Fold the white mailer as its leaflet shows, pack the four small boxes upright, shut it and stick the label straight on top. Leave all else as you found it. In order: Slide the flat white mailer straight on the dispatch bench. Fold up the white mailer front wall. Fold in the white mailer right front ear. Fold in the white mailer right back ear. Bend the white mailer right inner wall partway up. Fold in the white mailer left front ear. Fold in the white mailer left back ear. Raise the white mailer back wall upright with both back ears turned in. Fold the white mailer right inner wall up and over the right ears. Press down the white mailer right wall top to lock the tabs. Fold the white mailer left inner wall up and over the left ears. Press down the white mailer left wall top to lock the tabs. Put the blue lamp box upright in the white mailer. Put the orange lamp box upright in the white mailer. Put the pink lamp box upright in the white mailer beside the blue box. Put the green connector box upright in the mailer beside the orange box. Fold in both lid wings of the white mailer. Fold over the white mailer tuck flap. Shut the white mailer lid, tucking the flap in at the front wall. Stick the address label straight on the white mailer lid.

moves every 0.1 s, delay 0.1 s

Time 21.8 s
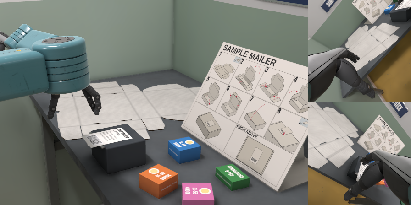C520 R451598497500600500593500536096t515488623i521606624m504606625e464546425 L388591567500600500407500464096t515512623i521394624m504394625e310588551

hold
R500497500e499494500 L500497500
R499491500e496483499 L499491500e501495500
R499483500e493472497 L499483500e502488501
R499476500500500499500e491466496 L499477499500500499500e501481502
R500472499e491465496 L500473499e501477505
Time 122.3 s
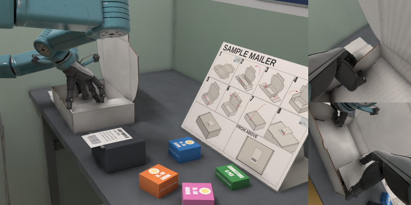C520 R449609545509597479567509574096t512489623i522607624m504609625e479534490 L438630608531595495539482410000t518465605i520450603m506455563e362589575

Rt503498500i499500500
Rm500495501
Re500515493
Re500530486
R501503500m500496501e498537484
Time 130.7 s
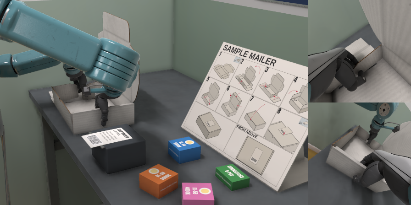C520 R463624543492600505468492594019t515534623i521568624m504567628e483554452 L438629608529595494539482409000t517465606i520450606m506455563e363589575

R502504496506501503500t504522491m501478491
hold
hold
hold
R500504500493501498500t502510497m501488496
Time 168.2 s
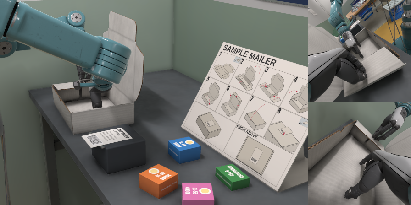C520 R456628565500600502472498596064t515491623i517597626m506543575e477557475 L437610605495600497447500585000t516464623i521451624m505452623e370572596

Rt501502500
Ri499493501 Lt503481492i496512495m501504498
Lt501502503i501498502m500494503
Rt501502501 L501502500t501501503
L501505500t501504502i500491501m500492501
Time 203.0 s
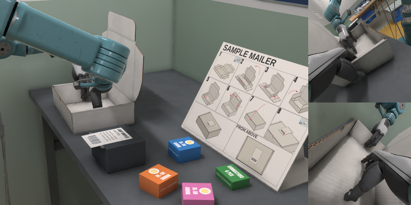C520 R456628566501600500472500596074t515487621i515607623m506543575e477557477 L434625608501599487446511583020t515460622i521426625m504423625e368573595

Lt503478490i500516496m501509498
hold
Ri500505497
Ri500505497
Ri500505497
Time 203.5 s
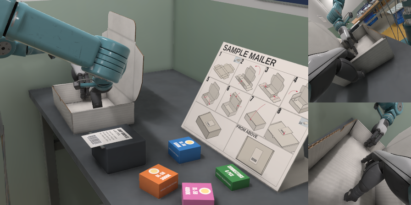C520 R456628566501600500472500596074t515486621i515607623m506543575e477557476 L434625608503599485446514583017t516459622i521428625m504425625e369572596

Ri500505497
Ri500505497
Ri500505497 L502500497500501500500t502486495i499509498m500504499
L503500496505501504500t500497499i500502500m500501500
L504500496510500507500t500499500i500501500
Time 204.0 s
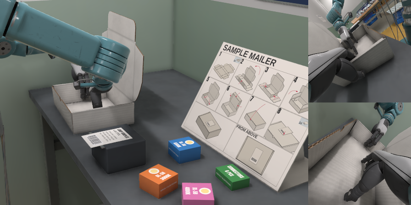C520 R456628566501600500472500596074t515486621i515607623m506543575e477557476 L434625608502599486446513584018t516459622i521428625m504425625e369573596

L504501496513500508500
L503502497512500508500
L502502498507500505500
Lt500495498
Lt500494498
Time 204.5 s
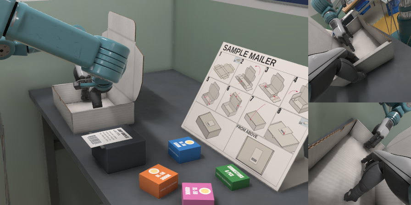C520 R456628566501600500472500596074t515487621i515607623m506543575e477557477 L435625607490599504446492584021t516463624i521428625m504426625e369574594

Lt500493497
Lt500492497
Lt500491497
Ri501505497 Lt500490497
Ri501505497 Lt500498499
Ri501505497 Lt501493497i500508498m500504499
Lt502483493i499514497m500507498
Ri500505497 Lt503476489i499517495m500509497
Ri500505497 Li499515496m500508498
Ri500505497
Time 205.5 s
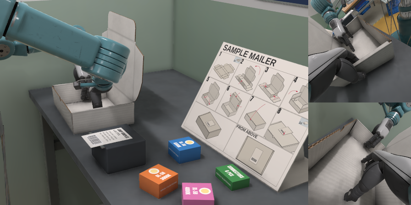C520 R456628566501600500472500596074t515487621i516607623m506543575e477557477 L435625607490599503446492584019t515463623i521431625m504428624e369574594

Ri500505497 L501502501499500500500
L500502501498500499500
L500502501497500498500
L500502502494500497500
L500502502492500495500
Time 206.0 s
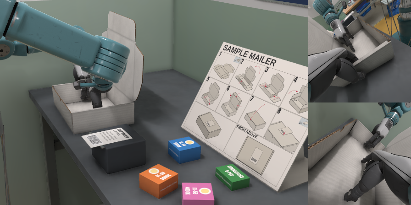C520 R456628566501600500472500596074t515487621i515607623m506543575e477557477 L434625607492600500446495584018t515462623i521431625m504428624e369574595

L500502502490500494500
L500502502489500493500
L501502501491500494500
Lt503480492i500516496
hold
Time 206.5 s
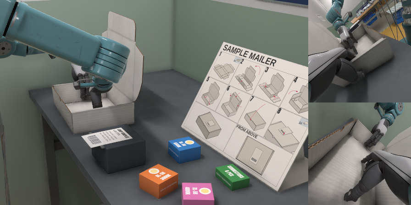C520 R456628566501600500472500596074t515486621i515607623m506543575e477557476 L434626608502599484447514583015t516459621i521431625m504428625e369572596

hold
hold
hold
Ri501505497
Ri501505497
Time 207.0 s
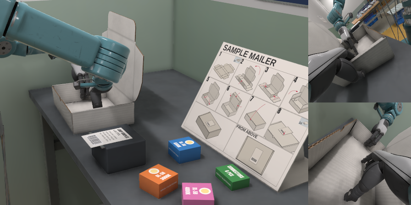C520 R456628566501600500472500596074t515487621i515607623m506543575e477557476 L434626608503599484447515583014t516459622i522432625m504429625e369572596

L502501498500500500500t502484493i499513496m500505498
L502501497504500503500t501489496i499509497m500503499
Ri500505497 L503500496510500507500t500492497i499507498m500502499
Ri500505497 L503500496513500509500t500494498i499505498m500501499
Ri500505497 L503501496513500508500t501494498
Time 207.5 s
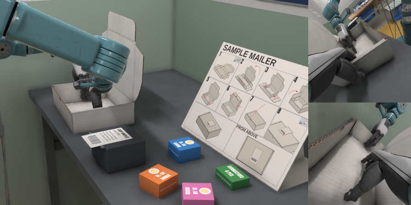C520 R456628566501600500472500596074t515487621i515607623m506543575e477557476 L434625608496600494446503584015t515461622i521433625m504429625e369573595

L503501498509500505500i500503499
L502501499t501491497i500504499
Lt501489496i500505499
Lt501487496i500506499m500502500
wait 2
Lt501490497i500505499m500501500
Lt501492497i500504499
Lt501487496i500506499m500502500
L501502500t503478491i499512497m500505499
Lt503476489i499513496m500506498
L501502500499500500500t503475489i499515495m500507498
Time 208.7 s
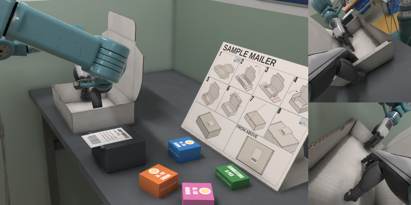C520 R456628566501600500472500596074t515487621i515607623m506543575e477557477 L434625608490599504446492584015t515462623i521433625m504430624e368574594

L501502500498500499500
L501502500497500499500
L501502500495500498500
L501502501493501496500
L501502501491501494500
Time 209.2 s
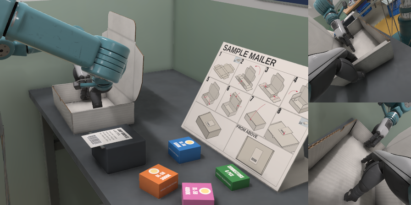C520 R456628566501600500472500596074t515487621i515607623m506543575e477557477 L434625608492600499446496584014t515461623i520434624m504431624e368574595

L500502501489500493500
L501502500489500493500
L502501499493500496500
hold
hold
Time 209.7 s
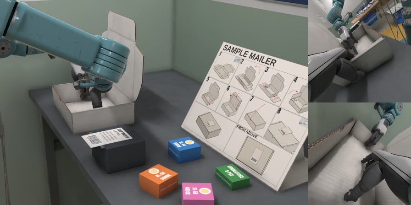C520 R456628566501600500472500596074t515486621i515607623m506543575e477557476 L434626608502599484446515583010t515458622i520435624m504432624e369572596

hold
hold
Lt503480490
hold
hold
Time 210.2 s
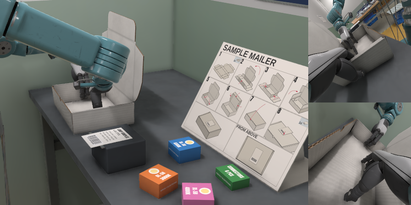C520 R456628566501600500472500596074t515486621i515607623m506543575e477557476 L434626609502599484446515583007t515457622i520436624m504433624e369572596

Lt503481491
hold
hold
hold
hold
Ri501505497
Ri501505497 Lt502481491
hold
hold
hold
Ri500505497 L503500497
Ri500505497
Ri500505497
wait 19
L502500499t502482492
L501500502
L500500503
L499499504t501482493i500513496m501505499
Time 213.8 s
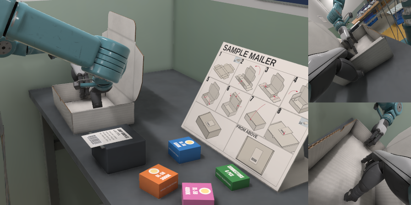C520 R456628566501600500472500596074t515486621i515607623m506543575e477557476 L434626609502599484446515583005t515455621i520437624m504434624e369572596

Lt501483493
Li500515495m500507498
Lt501484492i500517494m500508497
L501500502
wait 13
Ri501504498
hold
hold
Ri500504497
Lt501485493m500509497
hold
hold
Ri500505497 L501498502504500502500t501488495i500513496m500506498
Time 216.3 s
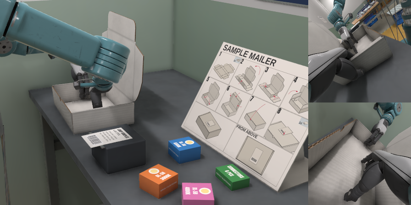C520 R456628566501600500472500596074t515487621i515607623m506543575e477557477 L433626609503599483447516583004t515454622i521436625m504433624e369571596

Ri500505497 L501497501508500505500t500496498i500504499m500502499
Ri500505497 L501495501508500505500t500501500i500499500m500499500
L501492501507500504500i500499500m500499500
L501479501505500503500t500501500i500499500m500499500
L500466501t500502500i500499500m500499500
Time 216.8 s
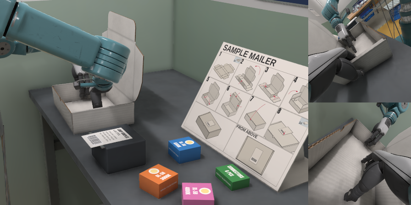C520 R456628566501600500472500596074t515487621i515607623m506543575e477557477 L433624610496600494446503584008t515455622i521433625m504431625e368573596

L500460501501500501500t500509501i500495500m500495500
L500463501t500516502i500493500m500493500
L501478500t500516502
L501493501t500512501i500499500m500499500
L501500501i500503500m500503500
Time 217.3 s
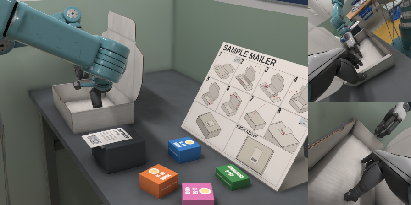C520 R456628566501600500472500596074t515487621i515607623m506543575e477557477 L433606610495600497446500584029t515469624i521426625m504424625e367570599

Li500504500m500505500
Ri501504498 Lt500502500i500503500m500505500
hold
hold
Ri500505497 L501501500
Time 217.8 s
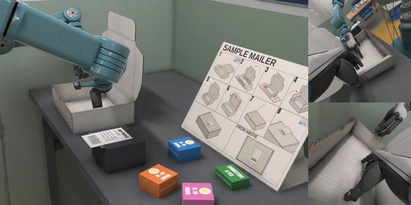C520 R456628566501600500472500596074t515487621i515607623m506543575e477557477 L433606610495600497446500584031t515476624i521430625m504430625e367570599

Ri500505497
Ri500505497
Ri500504497
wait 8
Ri501505497
Ri501505497
Ri501505497
Ri500505497
Ri500504497
hold
Lt500506502i499493502m500506497
Lt500518502i497481502m501520483
Lt500526501i495474500m502524466
Lt500527498i495476497m502518459
Lt501520497i497483496
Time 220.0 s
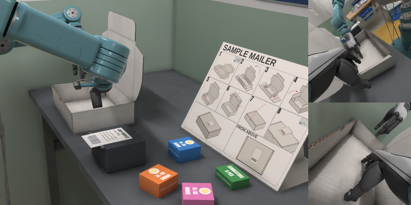C520 R456628566501600500472500596074t515487621i515607623m506543575e477557477 L433606610495600497446500584053t515498626i517407627m505453598e367570599

Lm501501484
Lm500500493
hold
hold
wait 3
L503517499
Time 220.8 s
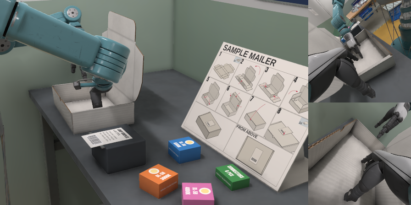C520 R456628566501600500472500596074t515487621i515607623m506543575e477557477 L433606610495600497446500584072t516512623i515394624m506456574e367570599

L504532497
L503533497
L502524499
L501518501
L500515501
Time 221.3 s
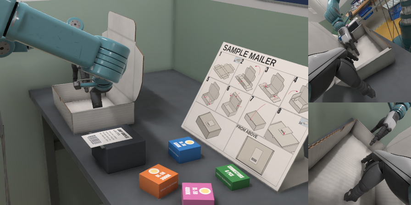C520 R456628566501600500472500596074t515487621i515607623m506543575e477557477 L434618608495600497446500584072t516512623i515394624m506456574e368572596

L500517502
L499519503m500500504
L498519504m500501506
Ri501504498 L498519504
Ri501504498 Lm500500510
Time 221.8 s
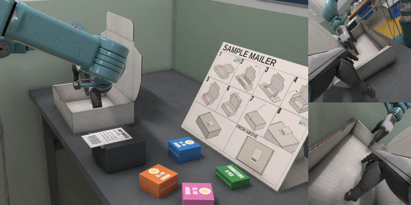C520 R456628565501600500472500596073t514487622i515608623m506543575e476557477 L435620607497600497447501585072t516512623i515394624m506456567e368573596

Lm500502510
Rt500505501
Ri501503498 Lm500501512
hold
Rt501505501 Lm499500513
Lm499499514
Lm499499514
Lm499498514
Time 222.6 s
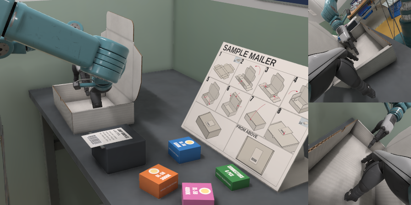C520 R456628565501600500472500596073t515487622i515608623m506543575e476557477 L435620607498600498447501585071t516512623i515394624m507458568e368573596

Lm499497514
Rt501505501 Lm499497515
Ri501503498 Lm500496516
Ri502503498 Lm500496516
Rt502505501 Lm500495517
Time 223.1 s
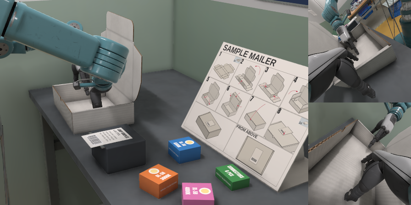C520 R456628565501600500472500596073t515487622i515608623m506543575e476557477 L435619608498600498447501585071t516512623i515394624m506458570e367573596

Lm499495517
Ri501503498 Lm499495517
Ri501503498 Lm498495518
Ri501503498
Ri501503498
Ri501503498 Lm499494517
Ri501503498
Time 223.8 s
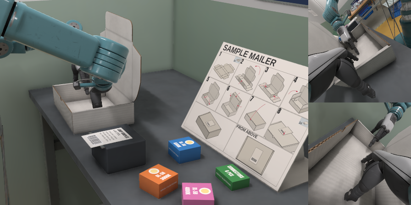C520 R456628565501600500472500596073t515487622i516608623m506543575e477557477 L435619608499600497447502585071t516512623i515394624m505458573e367573596

Ri501503498
Ri501503498
Rt502505501i501502498
Lm501494517
hold
Ri501503498
hold
Rt503505501
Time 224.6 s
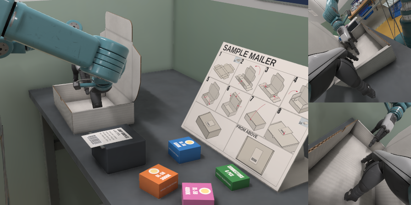C520 R456628565501600500472500596073t515487622i516608623m506543575e477557477 L435619608499600497447502585071t516512623i515394624m508458573e367573596

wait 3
Ri500503498
Ri500503498 Lm497494516
Ri500503498
hold
Ri501503498
Ri501503498 Lm500495516
Ri501503498
Ri501503498
Rt504505501i501503498
Ri501503498
Ri501503498
Ri501503498
Ri501503498 Lm501495515
Ri501503498
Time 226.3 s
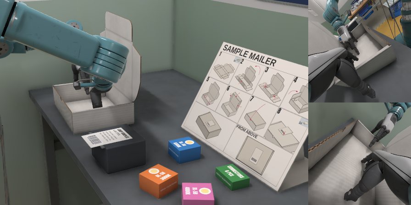C520 R456628565501600500472500596073t515488622i515608623m506543575e477557477 L435619608499600497447502585071t516512623i515394624m505457573e367573596

Rt504504501i501502498
Lm499496515
hold
hold
Ri500503498
hold
hold
hold
hold
hold
Ri501503498
Ri501503498
Ri501503498
hold
hold
hold
hold
Lm499496514
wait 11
Ri501504498
Ri500504498 Lm499497514
hold
hold
hold
Lm499496515
hold
Ri501503498
Ri501503498
Ri501503498
hold
hold
hold
hold
hold
Lm500495515
hold
hold
Lm500495515
hold
hold
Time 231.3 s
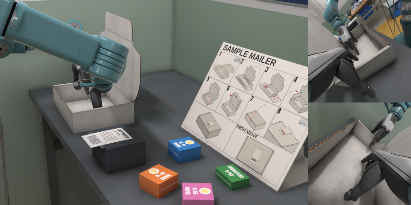C520 R456628566501600500472500596073t516487622i515608623m506543575e477557477 L435619608499600497447502585071t516512623i515394624m507458573e367573596

hold
Ri500503498
hold
hold
hold
hold
hold
hold
Ri501503498
Ri501503498
Ri501503498
Ri501503498
Lm499494516
hold
hold
hold
Ri500503498
Ri500503498
Ri500503498
Ri501503498 Lm498495515
Ri501503498
Ri501503498
Ri501503498
Ri501503498
Ri500503498
Ri500502498
hold
hold
Ri501503498
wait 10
Lm501495515
hold
hold
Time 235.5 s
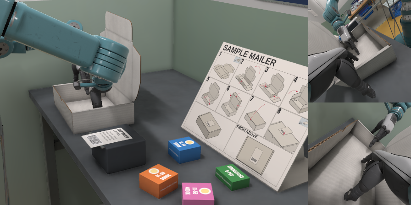C520 R456628566501600500472500596073t516487622i515607623m506543575e477557477 L435619608499600497447502585071t516512623i515394624m506458573e367573596

Ri500503498
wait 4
Ri501503498
Ri501503498 Lm498495515
Ri501503498
Ri501503498
Ri501503498
R500507499i501503498 L498515501t499491501i499504501m499498506
R500494499 L498497500t499485502i499509502m499499503
R500477499501501501500 L499479499499499505500t500485501i500511501m500499501
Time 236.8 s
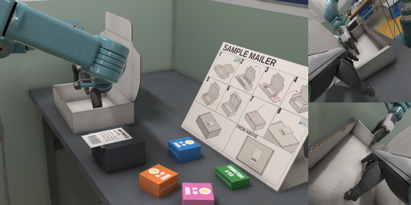C520 R456628565501600500472500596072t516489622i515608623m506543575e477557477 L435619608498600497447501585065t515507624i515397625m506457573e367573596

R500457499501501501500t500500501i500502499 L500461498499497503500t500488500i500513500
R499447497500500501500t497497501i499500500e513472495 L500457498500492502500t500497500i500511500m500500499
R501446495499499500500i499499500 L499473499501486503500t500497500i500505500
R507454488t498498500 L499488500502483504500t500496500
R518472472499499499500t499500500 L498495500502481503500t500489499i500506500m500500498
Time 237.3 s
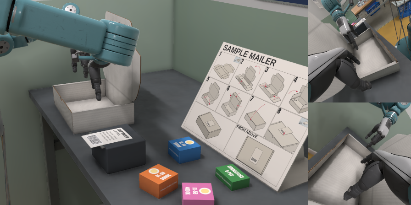C520 R456604564501600500472500596071t516488623i515604624m506543575e483547473 L435603608493600497435497576044t515494625i515413625m506456574e366572598

R527489459500498498500t499500500 L499496500502481503500t500499500i500502500m500500499
R530498453501497497500 L499498501502481503500m500500501
R531502453501497497500e504491450 L499498501502481503500i500498500m500500501
R531503453501497497500e501490452 L498499501502480503500
R533503454501497497500e497491454 L498499501502480504500
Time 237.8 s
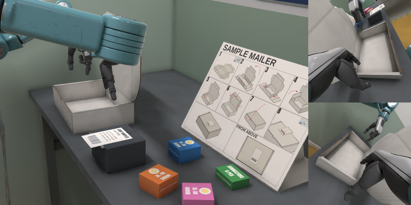C520 R471599542506600502468500595070t515488623i515601625m506543575e488540451 L434601608488599497413491548041t515491625i515415625m506456574e361575596

R535503456501497497500 L499499501502481504500
R538502459500497497500 L499499500502481503500
R540503461500498497500 L499500500502481503500
R543503464501498496500 L499500501502481503500
R545503466501497496500 L498500501502481503500
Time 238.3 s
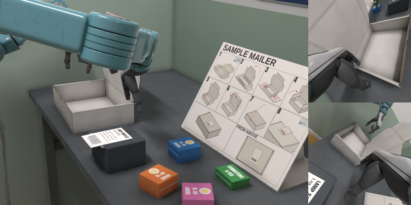C520 R491600519511599504464500593070t515488623i515601625m506543575e485536429 L433600609483598496402484514041t515492625i515415625m506456574e359578594

R546503468501497497500 L498499501502481503500
R547502469501497497500 L499499501502481504500
R546504470500497496500e499499497 L499500501502481504500
R542509472500497496500e500501501 L499500501502481503500
R534515477501498497500e501505504 L498500501502481503500
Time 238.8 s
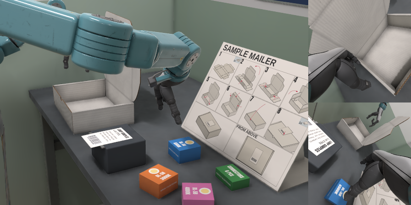C520 R516601503517598507459501591070t515488623i515601625m506543575e482536422 L432599609479597492405478478041t515492625i515415625m506456574e359580591

R521522486 L498500501502481504500
R510523494 L499500501503481504500
R504513498 L499500502503481503500
R501504499 L498500501502481503500
L498500500502483503500
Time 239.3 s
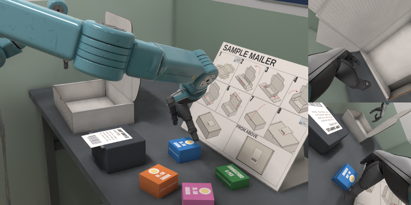C520 R524610498518598508458500591070t515488623i515601625m506543575e482539425 L431599609476596488420474446041t515492625i515415625m506456574e362581588

L499500501502487502500
L500500501501493501500
hold
hold
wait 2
L499500500
